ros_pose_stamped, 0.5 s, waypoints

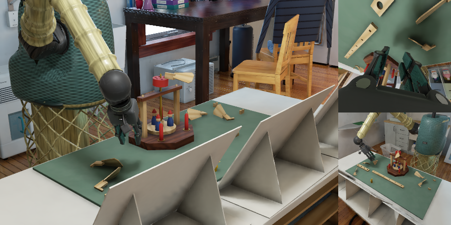R 755 -398 130, -25 46 -85, -85 -52 -3, 37. Base. Camera 1743 -1377 702, -61 72 -34, 77 64 -2
pose: {position: {x: 0.7547, y: -0.3985, z: 0.1299}, orientation: {x: -0.840, y: 0.468, z: 0.233, w: 0.147}}
gripper: {position: 0.0372}
base: {forward: 0.0000, left: 0.0000, turn_left: 0.000}

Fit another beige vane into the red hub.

pose: {position: {x: 0.7636, y: -0.4989, z: 0.0756}, orientation: {x: -0.705, y: 0.700, z: 0.090, w: 0.060}}
